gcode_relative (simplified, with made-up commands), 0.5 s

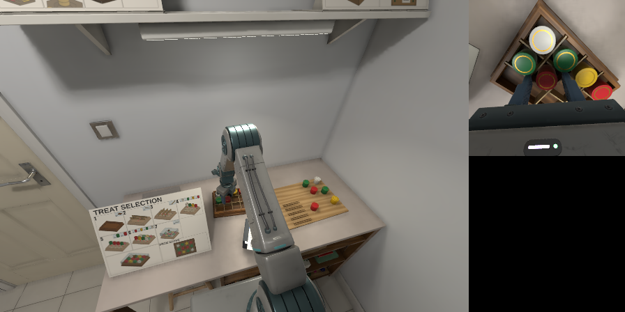R 600 21 51, 0 0 -100, 63 -77 0, 51. Base. Head -14 40. Camera 6 129 855, 74 -19 -64, -24 -97 0

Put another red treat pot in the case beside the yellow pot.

G91 G1 X-0.9 Y-1.7 Z14.9 A0.0 B0.0 C0.0 S50.2
